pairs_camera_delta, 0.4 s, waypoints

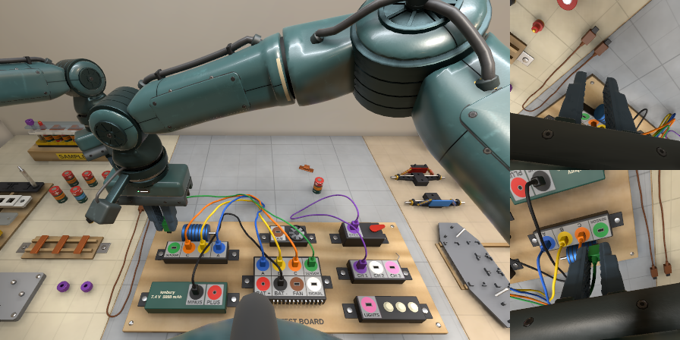R -157 93 442, 0 74 67, -100 -2 2, 12. L -268 11 548, 15 81 57, 83 -42 37, 21. Base. Head 0 43. Camera 1296, 0 -73 -68

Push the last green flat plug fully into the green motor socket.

R: position x=-9 y=+27 z=+27 rotation rx=+1.5 ry=-1.0 rz=-1.2 grip=-12 | L: position x=+12 y=+1 z=+6 rotation rx=+9.7 ry=+16.9 rz=+24.2
